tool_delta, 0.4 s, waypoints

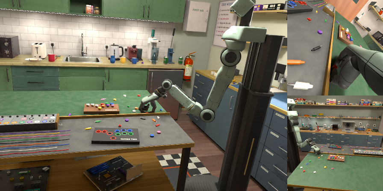R 69 633 1486, 0 100 0, -100 0 6, 4, tips 22 38 129, 24 71 130, 8 52 89, -13 49 80. Base. Camera 630, 2 31 95, 100 -7 0

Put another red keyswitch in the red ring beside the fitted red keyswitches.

R500500502500500500496t501502498i501497499m500500496r500500496 B500500500
